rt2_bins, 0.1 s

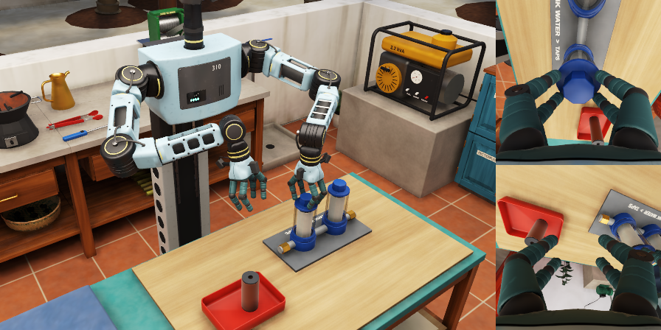R 492 -84 252, 28 10 -95, -34 94 0, 53, tips 19 -35 131, 19 34 131, -19 34 131, -19 -34 131. L 525 102 201, 0 1 -100, 99 11 0, 43, tips 18 29 131, 19 -30 131, -19 -30 131, -19 29 131. Base. Camera 1387 -754 1065, -69 50 -53, 58 81 1

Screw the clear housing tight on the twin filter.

0 128 128 128 128 128 128 134 128 128 128 128 128 128 128 128 128 128 128 128 128 128 128 127 128 130 163 128 123 128 128 132 128 128 133 128 128 123 128 128 128 128
